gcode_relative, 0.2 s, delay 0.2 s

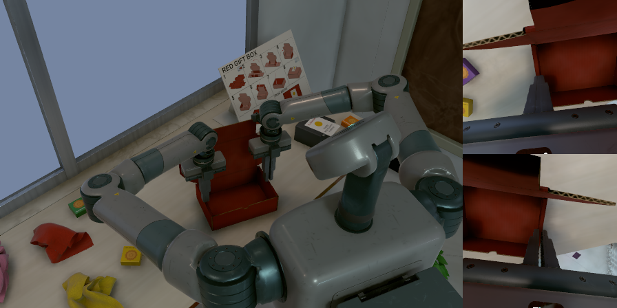R 608 -117 97, -1 0 -100, 0 -100 0, 5. L 609 105 85, 0 0 -100, 0 -100 0, 0. Base. Camera -373 414 1233, 68 -28 -68, -38 -93 0

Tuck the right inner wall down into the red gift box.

T1 G91 G1 X0.4 Y-0.3 Z-6.8 A0.0 B0.0 C0.0 S0.0
